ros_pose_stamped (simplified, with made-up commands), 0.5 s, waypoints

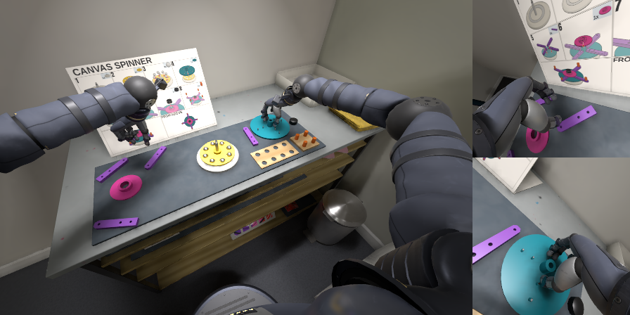R 690 -375 889, 0 0 -100, 96 29 0, 41, tips 15 19 125, 24 75 125, 6 75 125, -10 41 66, -21 39 59. L 655 139 953, 0 0 -100, -58 -81 0, 32, tips 15 -23 125, 24 -70 126, 6 -70 125, -10 -40 66, -21 -39 59. Base. Camera 126 -26 1356, 64 -22 -74, -32 -95 0
right_pose: {position: {x: 0.6897, y: -0.3746, z: 0.8894}, orientation: {x: -0.598, y: -0.802, z: -0.001, w: 0.000}}
right_gripper: {position: 0.0412}
right_thumb: {thumb_x: 0.0151, thumb_y: 0.0186, thumb_z: 0.1246}
right_index: {index_x: 0.0235, index_y: 0.0751, index_z: 0.1254}
right_middle: {middle_x: 0.0061, middle_y: 0.0746, middle_z: 0.1254}
right_ring: {ring_x: -0.0101, ring_y: 0.0405, ring_z: 0.0660}
right_little: {little_x: -0.0211, little_y: 0.0391, little_z: 0.0592}
left_pose: {position: {x: 0.6551, y: 0.1391, z: 0.9528}, orientation: {x: 0.952, y: -0.306, z: 0.000, w: 0.000}}
left_gripper: {position: 0.0320}
left_thumb: {thumb_x: 0.0147, thumb_y: -0.0232, thumb_z: 0.1250}
left_index: {index_x: 0.0241, index_y: -0.0704, index_z: 0.1260}
left_middle: {middle_x: 0.0060, middle_y: -0.0699, middle_z: 0.1254}
left_ring: {ring_x: -0.0096, ring_y: -0.0399, ring_z: 0.0661}
left_little: {little_x: -0.0212, little_y: -0.0390, little_z: 0.0593}
base: {forward: 0.0000, left: 0.0000, turn_left: 0.000}

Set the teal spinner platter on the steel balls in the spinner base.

right_pose: {position: {x: 0.6897, y: -0.3746, z: 0.8854}, orientation: {x: -0.598, y: -0.802, z: -0.001, w: 0.000}}
right_gripper: {position: 0.0302}
right_thumb: {thumb_x: 0.0149, thumb_y: 0.0249, thumb_z: 0.1243}
right_index: {index_x: 0.0235, index_y: 0.0683, index_z: 0.1253}
right_middle: {middle_x: 0.0061, middle_y: 0.0684, middle_z: 0.1253}
right_ring: {ring_x: -0.0100, ring_y: 0.0403, ring_z: 0.0666}
right_little: {little_x: -0.0211, little_y: 0.0391, little_z: 0.0602}
left_pose: {position: {x: 0.6551, y: 0.1391, z: 0.9532}, orientation: {x: 0.952, y: -0.306, z: 0.000, w: 0.000}}
left_gripper: {position: 0.0322}
left_thumb: {thumb_x: 0.0145, thumb_y: -0.0224, thumb_z: 0.1250}
left_middle: {middle_x: 0.0060, middle_y: -0.0704, middle_z: 0.1255}
left_ring: {ring_x: -0.0096, ring_y: -0.0399, ring_z: 0.0663}
left_little: {little_x: -0.0208, little_y: -0.0394, little_z: 0.0589}
base: {forward: -0.0002, left: 0.0000, turn_left: 0.000}
